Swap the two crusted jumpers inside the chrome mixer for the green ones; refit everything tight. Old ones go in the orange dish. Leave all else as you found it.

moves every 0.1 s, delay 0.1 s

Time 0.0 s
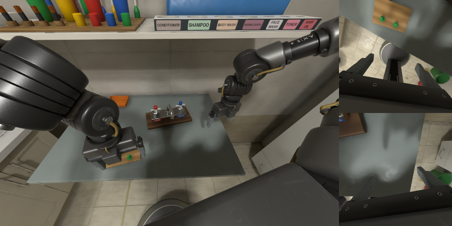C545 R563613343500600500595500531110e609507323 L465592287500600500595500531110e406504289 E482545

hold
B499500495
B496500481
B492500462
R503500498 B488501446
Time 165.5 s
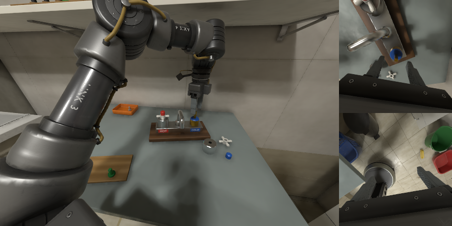C529 R626566256500600500586500449110e621487192 L531561364500600500556501583059e478491324 E531529

L499500500
L500500500500500500500
hold
hold
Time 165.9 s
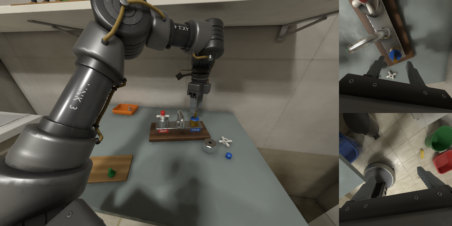C529 R626566256500600500586500449110e621487192 L531561365500600500557500582059e477490324 E531529

hold
L500510500
L500521500e495511516
L500529500e493515521
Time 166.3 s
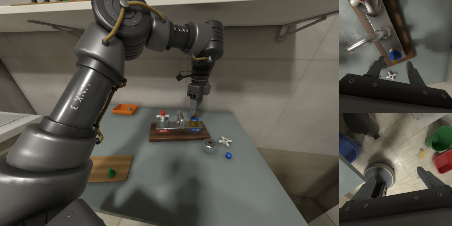C529 R626566256500600500586500449110e621487192 L531564365500600500557500582059e477491325 E531529

L499530500
L499525500
L500518499
L500511499
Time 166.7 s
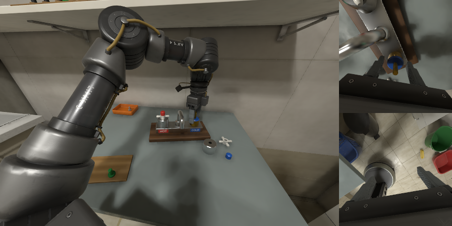C529 R627566256500600500586500449110e621488192 L530576364500600500557500582059e474497333 E531529

L500505500
hold
hold
L500500500500500500469
hold
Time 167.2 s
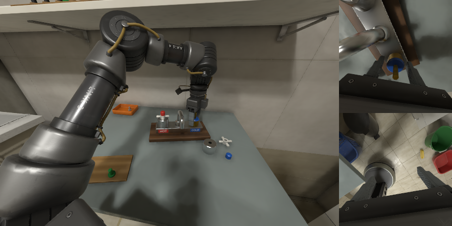C529 R626566256500600500586500449110e621488192 L530577364500600500557500582059e474498333 E531529

hold
hold
hold
hold
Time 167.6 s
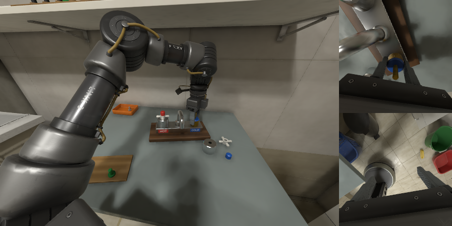C529 R626566256500600500586500449110e621488192 L530577364500600500557500582041e474498333 E531529

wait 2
L500500500499477500500
L500500500499454500500
L500499500499441500500
L500500500499440500500e501505504
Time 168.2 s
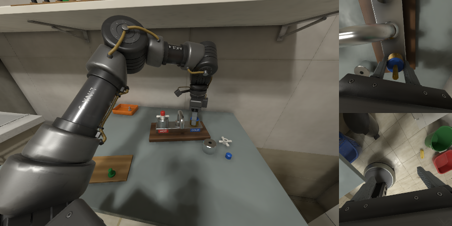C529 R626566256500600500586500449110e621488192 L531577364500600500521500598041e473500335 E531529

L500500500499440500500e501501500
L500500500499440500500e501499499
L500500500499441500500e500500500
L500500500499441500500e500500500
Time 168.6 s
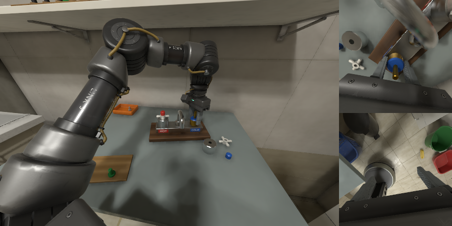C529 R626566256500600500586500449110e621488192 L531577364500600501441499581041e473501336 E531529

L500500500499440500500e500502501
L500500500499440499500e499501501
L500500501499440499500e499499500
L500500501499440499500e498500501
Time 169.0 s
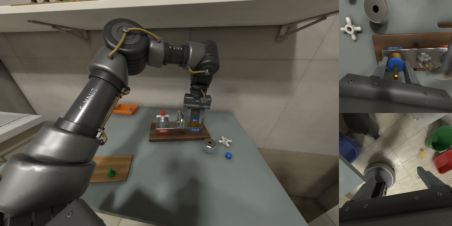C529 R626566256500600500586500449110e621487192 L530577364499600501401499511041e474501336 E531529

L500500501499440499500e498501502
L500500501499440499500e497502502
L499500501500441499500e497501502
L499500501500440499500e498499500
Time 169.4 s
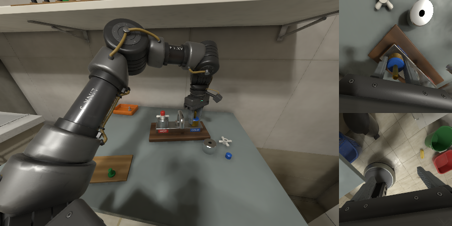C529 R626566256500600500586500449110e621488192 L531577364500600500426500433041e474501336 E531529

L499500501500441500500e498499500
L499500501500440500500e499500501
L499500500500440500500e499500501
L499500500500441500500e499500500
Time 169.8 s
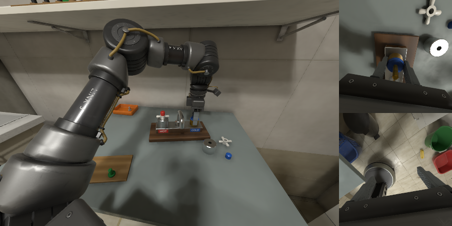C529 R626566256500600500586500449110e621488192 L531577364500600500500500400041e474501336 E531529

L499500500500441500500e499500499
L499500500500441500500e500501501
L499500500500440500500e500501501
L499500500500444500500
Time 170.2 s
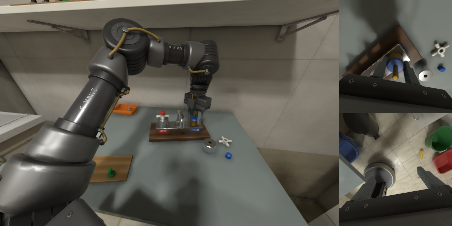C529 R626566256500600500586500449110e621488192 L531577364500600500574500432041e474501336 E531529

L499500500500464500500
L499500500500489500511
L499500500500520500500
L499500500500545500500e500491493
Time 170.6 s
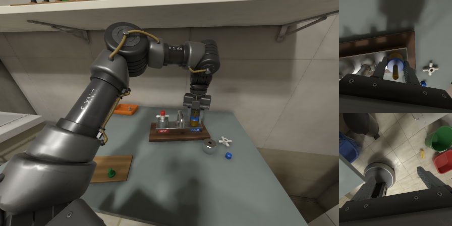C529 R626566256500600500586500449110e621488192 L531576364500600501594500465042e474502337 E531529

L500500500500558500500
L500499499500559500500
L501500499500559500500
L500499500500560500500e500497497
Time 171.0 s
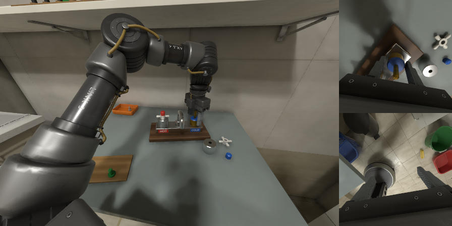C529 R626566256500600500586500449110e621488192 L530577364500600500542500409052e474499334 E531529

L500500500500560500500
L500500500500560499500e498501501
L500500500500559500500e499501501
L500500500501558500500e499501502
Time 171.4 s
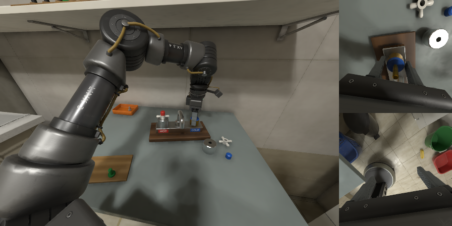C529 R626566256500600500586500449110e621487192 L531576364500600500460500408052e474498333 E531529

L500500500501559500500e500500500
L500500500500560500500e499502501
L500500500500560500500
L500500500500560500500e500499499
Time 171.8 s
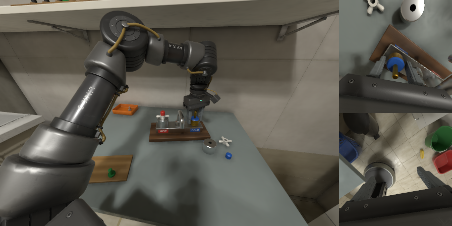C529 R626566256500600500586500449110e621488192 L530577365500600500406500467052e474498334 E531529

L500500500500559500500e500501501
L500499500500559500500
L500500500500560500500e499499498
L499500500501559499500e498502502
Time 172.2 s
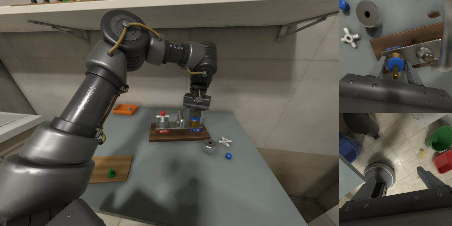C529 R626566256500600500586500449110e621488192 L531577364500600500412500548052e474498333 E531529

L500500500500559499500e498503503
L499500500500559500500e500500500
L500500500500559500500e501499499
L500500500501559500500e500500500
